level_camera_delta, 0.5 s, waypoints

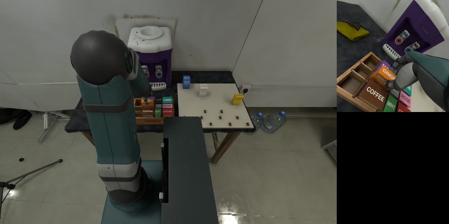R -124 629 578, 1 100 2, 1 -2 100, 27, tips 15 24 124, 23 66 125, 7 66 125. Base. Head -90 52. Camera 1533, 0 79 61, 100 0 0

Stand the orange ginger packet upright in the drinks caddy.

R500530499500500500485t500506499i500497499m500497499 B500500500 E501500
